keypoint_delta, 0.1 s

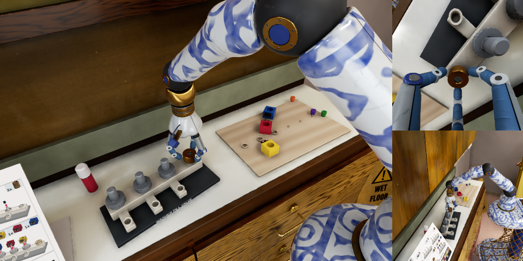R -66 493 522, 0 100 0, -69 0 72, 48, tips 0 -32 147, 28 16 147, -27 16 147. Base. Camera 562, -6 62 78, 100 9 0

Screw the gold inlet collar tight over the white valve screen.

R500500500521501523479501476t500500500i501500499m500500500 B500500500
